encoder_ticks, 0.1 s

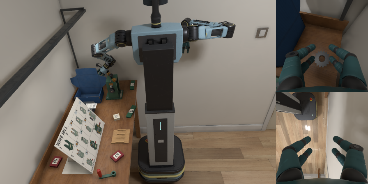R joints 65 76 -67 139 85 -93 62, 329 -238 1141, 0 0 -100, 100 0 0, 55, tips 18 -35 131, 19 36 131, -19 35 131, -19 -36 131. L joints 41 57 -83 71 -144 80 49, 375 560 889, -16 69 -71, 97 24 0, 32, tips 19 24 131, 19 -24 131, -19 -27 132, -19 27 132. Torso joints 888. Base. Camera -1249 44 1897, 80 7 -59, 3 -100 -8
2786,2908,1284,3630,3016,985,2755,55,18,-35,131,19,36,131,-19,35,131,-19,-36,131,2517,2700,1105,2857,413,2954,2608,32,19,24,131,19,-24,131,-19,-27,132,-19,27,132,888,0,0,2048

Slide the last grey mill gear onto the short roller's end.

2786,2908,1284,3630,3015,986,2754,56,18,-36,131,19,37,131,-19,35,131,-19,-35,131,2549,2771,1123,3060,430,3095,2648,32,19,24,131,19,-24,131,-19,-16,129,-19,16,129,888,0,0,2048
